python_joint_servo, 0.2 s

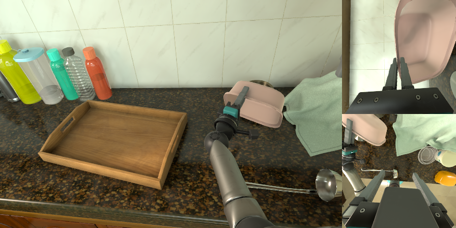R joints 110 16 -95 72 -72 97 -124, 462 -26 314, 0 0 -100, 0 -100 0, 80. L joints 20 6 14 70 101 -41 -7, 609 192 151, 89 -43 14, 12 -6 -99, 7. Torso joints 301. Camera -19 311 609, 73 17 -66, 14 -99 -10
right.servo_j([1.926, 0.277, -1.656, 1.249, -1.250, 1.691, -2.162])
right.gripper.move(0.080)
left.servo_j([0.352, 0.106, 0.247, 1.229, 1.762, -0.717, -0.120])
left.gripper.move(0.007)
torso.move(0.301)

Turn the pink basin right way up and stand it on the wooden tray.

right.servo_j([1.927, 0.277, -1.655, 1.250, -1.250, 1.691, -2.161])
left.servo_j([0.340, 0.155, 0.174, 1.349, 1.647, -0.635, 0.089])
left.gripper.move(0.006)
